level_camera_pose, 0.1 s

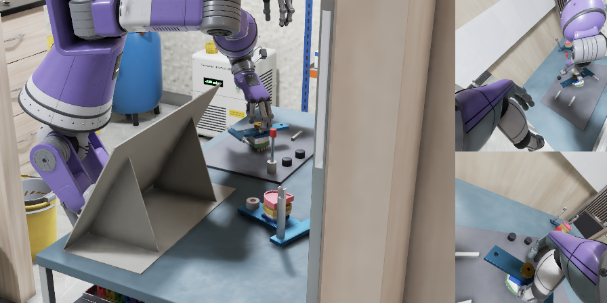R 79 719 1837, 0 100 0, 42 0 -91, 56, tips 15 11 124, 24 82 125, 6 83 125, -10 40 66. L 139 505 2126, 0 100 0, -58 0 81, 58, tips 14 -10 124, 23 -83 126, 6 -83 125, -10 -40 66. Base. Camera 798, 0 40 92, 100 0 0
R520680709500600500542500409056t500500500i500500500m500500500r500500500 L535626781500600500442500581058t500500500i500500500m500500500r500500500 B500500500

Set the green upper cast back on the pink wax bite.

R520685709500600500542500409057 L535626781500600500442500581059i500499500
